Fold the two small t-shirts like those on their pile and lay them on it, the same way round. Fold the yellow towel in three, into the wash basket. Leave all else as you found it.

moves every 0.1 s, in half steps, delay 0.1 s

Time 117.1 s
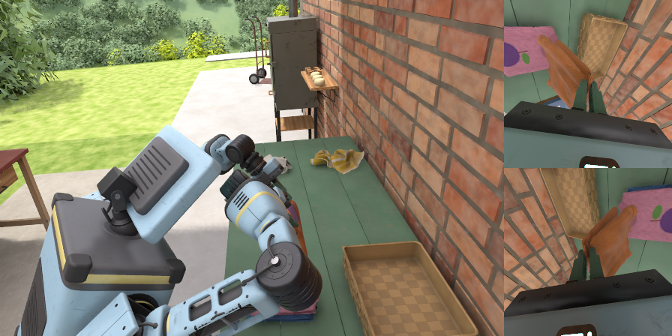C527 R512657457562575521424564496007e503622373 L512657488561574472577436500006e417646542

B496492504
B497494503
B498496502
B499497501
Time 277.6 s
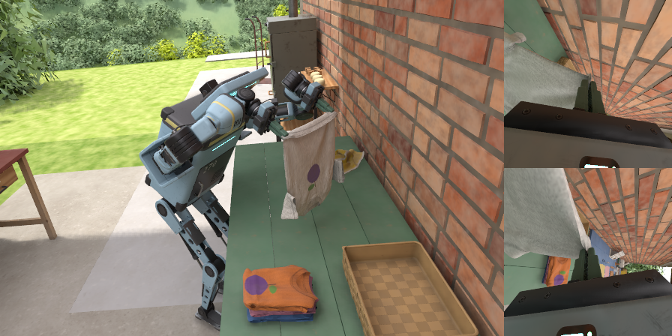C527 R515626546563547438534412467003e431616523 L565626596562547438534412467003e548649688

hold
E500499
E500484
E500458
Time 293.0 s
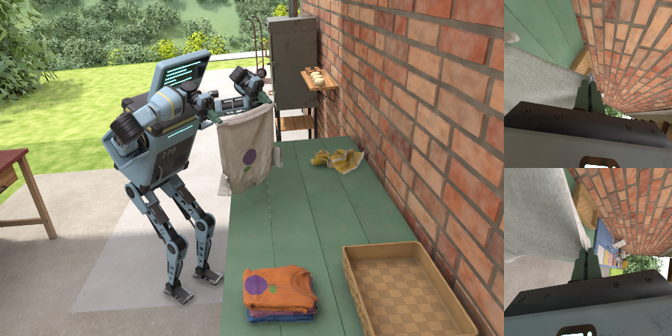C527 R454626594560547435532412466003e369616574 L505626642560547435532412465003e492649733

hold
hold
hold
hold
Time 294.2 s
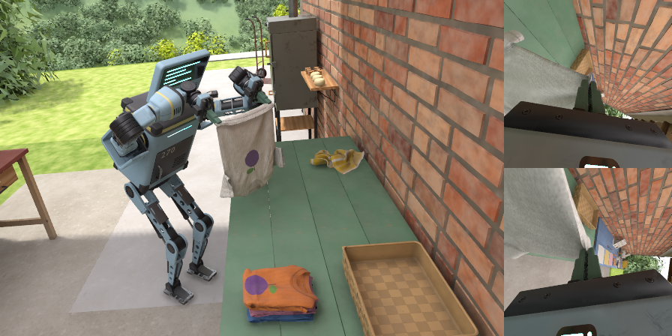C527 R454626594560547435532412466003e369616574 L505626642560547435532412465003e492649734

hold
hold
hold
hold
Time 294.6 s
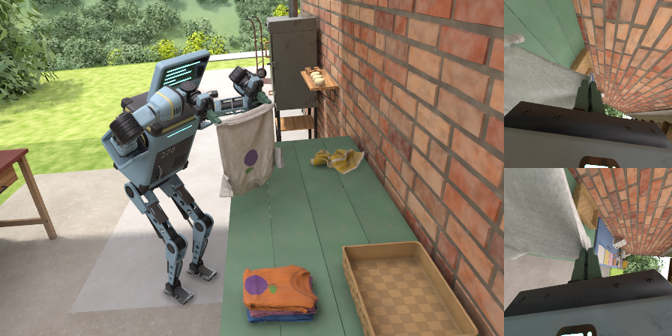C527 R454626594560547435532412466003e369616574 L505626642560547435532412465003e492649734

hold
R523500491 L523500491
R549500480 L549500483
R579502469 L576502473
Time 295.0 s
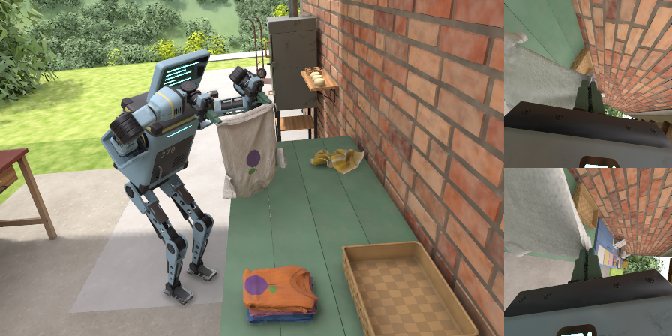C527 R455626593560547435532412466003e370616575 L507626641560547435532412465003e492649734

R597502464499498498500 L593502469
R598504462 L596502469499498498500
R592504464 L590504471
R584504470499498498500 L584504473499498498500
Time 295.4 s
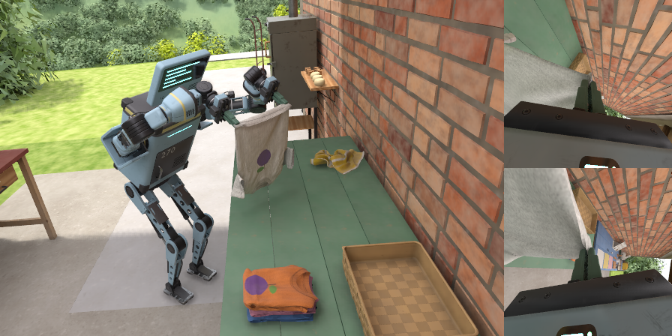C527 R474627586560547436533412465003e379619579 L525627635560548436533412465003e491649730

R579504473 L577504477
R571506476499498498500 L571504479499498498500
R565508478 L565506481
R557508480499498498500 L557508484
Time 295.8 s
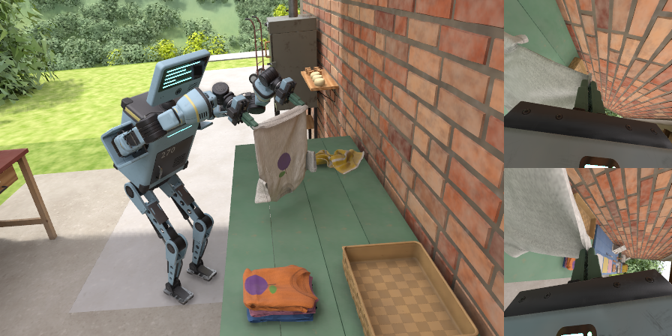C527 R492628580561547436533412466003e390622585 L542628629561548436533412465003e490648723

R552508483 L550508487499498498500
R544510486 L541510488
R536512489499498498500 L535512490
R529514492 L529512492498498501500
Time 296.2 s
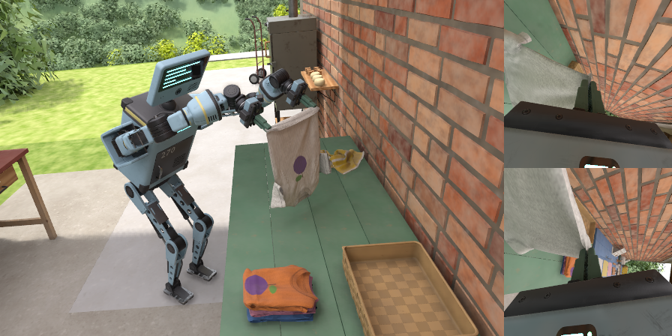C527 R502630577561547437533412466003e397625592 L552630627561547437533412466003e488646718

R523514494 L523514494
R517514496500498500500 L515516497499498498500
R509518499 L510520500
R501534502501500502500 L501534502501498502500
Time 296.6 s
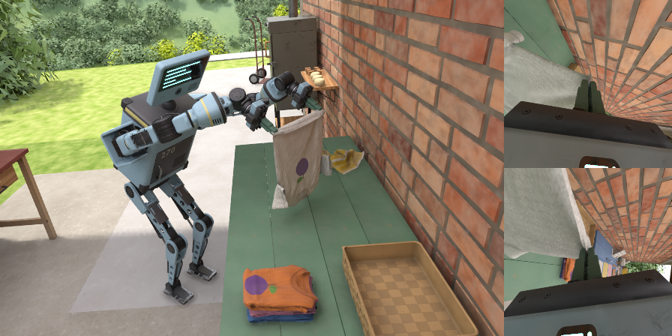C527 R508634575562547437533412466003e401628595 L558634625562547437533412467003e487646715

R495552503502500503500 L496550505502500503500
R491562509502500503500 L491562509504500502500
R489564513505500504500 L489564513505500504500e512536531
R483558517505500504500 L483558517505500504500e511532536
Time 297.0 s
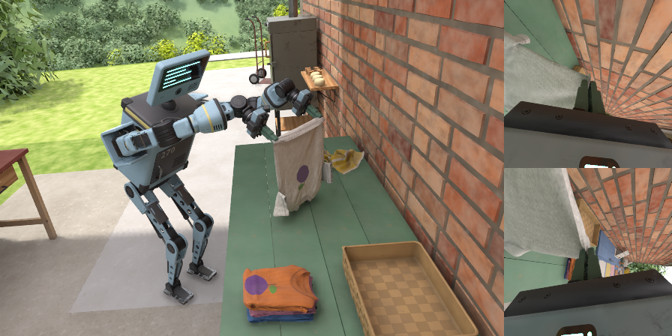C527 R508644576562549438535413465003e400632592 L558644626562549438535413465003e489653718

R478550521503500505500 L479550522503500505500
R472544527503500505500 L472544527503500505500
R469544532506500505500 L469542532505500504500
R465540537506500505500 L465540537506500505500
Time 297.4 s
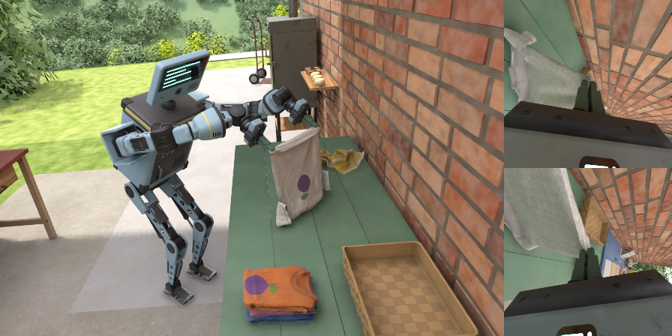C527 R503655580560553440537415463003e398635587 L553655630560553440538415463003e491660726

R462540539503500505500e487502485 L462540539505500507500
R460538540503500505500 L460538540503500505500
R460536540506500505500 L460538540505500504500
R460540540506500505500 L460538540506502505500
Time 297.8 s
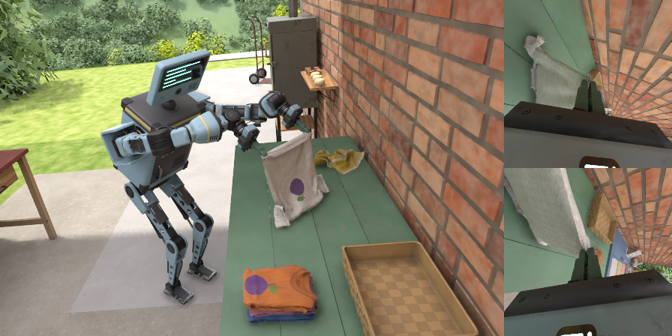C527 R495663589558557442540418460003e395636584 L545664639558557442541418460003e492666737

R460540540505500504500 L461540538505502507500
R462540539505502507500 L462540537505500507500
R465540537506502508500 L465540537506500505500
R467540536507500507500 L467540536506500505500
